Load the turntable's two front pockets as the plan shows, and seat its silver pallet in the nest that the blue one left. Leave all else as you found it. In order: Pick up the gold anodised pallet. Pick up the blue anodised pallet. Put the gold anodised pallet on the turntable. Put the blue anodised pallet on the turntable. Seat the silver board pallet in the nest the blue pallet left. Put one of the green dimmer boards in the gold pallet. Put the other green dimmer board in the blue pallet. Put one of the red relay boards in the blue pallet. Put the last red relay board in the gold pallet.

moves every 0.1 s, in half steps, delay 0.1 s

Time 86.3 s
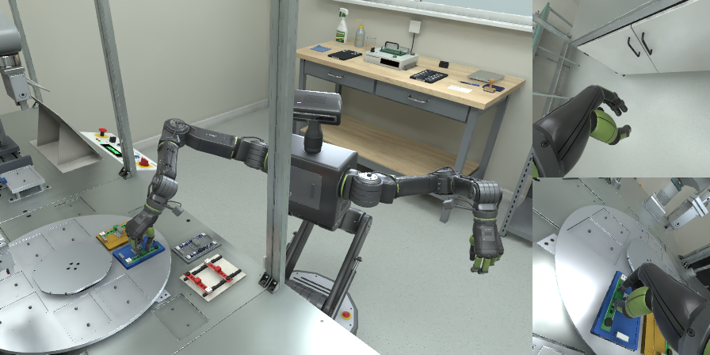C531 R402727512494600500427495431003t515534624i516559626m507545563r490543556l478541551e417667605 L660717491511597520505479598025t515473624i524433625m507433626r490460566l479461559e662696573

R498502499t501505499i501495499
Rt500499500i500501500
Rt500497500i499503500
R498500499t500495500i499505500
R498498499t500490500i499509500m500499505r500498504l500499502
R499494497t500489500i500507500m500499504l500498505
R499484497t500495500m499499508r500498507l500499504
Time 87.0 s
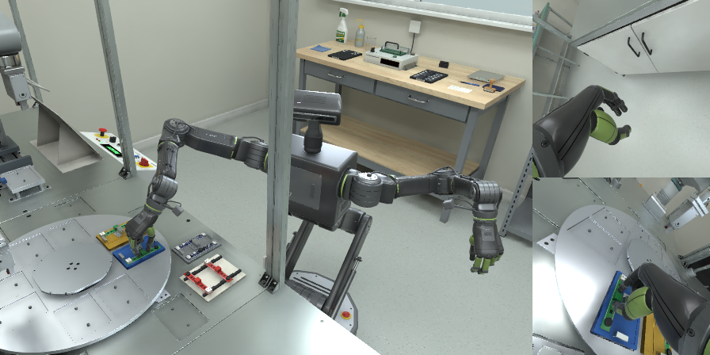C531 R402727512494600500427496431012t515528624i515566626m507544564r490542556l478541552e417667605 L660717491511597520505479598025t515473624i524433625m507433626r490460566l479461559e662696573

R501474498
R503460499500498500500t500502500i500499500m500501504r500500504l501500502
R507454498500494500500m500500502r500500502
R514464497501488503500m500500502r500500502l500500502
